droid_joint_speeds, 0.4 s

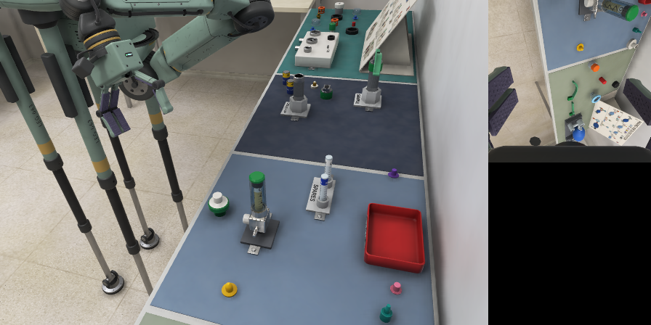R joints -17 117 49 129 75 106 -33, 464 -279 277, 48 -20 -85, 87 14 46, 120. Torso joints 618. Camera 923 -732 654, -38 68 -62, 90 43 -7

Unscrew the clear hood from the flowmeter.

[-0.18, -0.12, 0.08, -0.06, 0.00, -0.05, 1.34, 0.00, 0.001]
